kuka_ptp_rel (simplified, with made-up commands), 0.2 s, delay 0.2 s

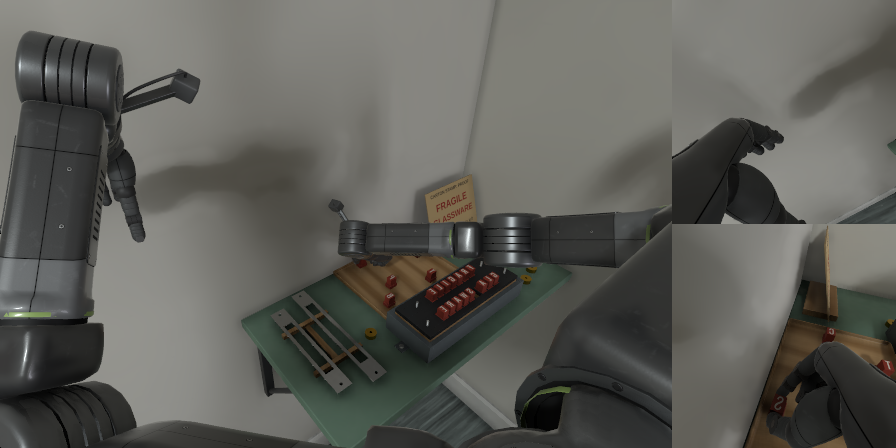R joints 57 8 -68 43 10 -84 144, 644 -220 33, 47 -4 -88, -8 -100 0, 8, tips 15 29 124, 16 61 126, 6 43 74, -10 41 66, -21 39 59. L joints 75 39 -33 91 51 -104 27, 556 289 413, 0 0 -100, -100 0 0, 96, tips 15 12 123, 21 -106 124, 4 -106 125, -13 -107 122, -28 -104 102. Torso joints 351. Base. Camera 18 349 704, 66 -51 -56, -61 -79 0

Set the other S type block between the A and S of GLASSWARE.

R: PTP_REL {A1 0.34, A2 6.57, A3 -0.23, A4 13.37, A5 1.99, A6 -4.84, A7 -2.07}
R: GRIP(0.0)
R: SET_thumb({thumb_x 0.0, thumb_y 1.8, thumb_z -1.1})
R: SET_index({index_x 0.5, index_y -1.2, index_z -0.7})
R: SET_middle({middle_x 0.0, middle_y 0.2, middle_z -1.6})
R: SET_ring({ring_x 0.0, ring_y 0.0, ring_z -1.6})
R: SET_little({little_x 0.4, little_y 0.8, little_z -1.0})
L: PTP_REL {A1 -0.04, A2 0.01, A3 -0.01, A4 0.06, A5 -0.01, A6 0.00, A7 0.04}
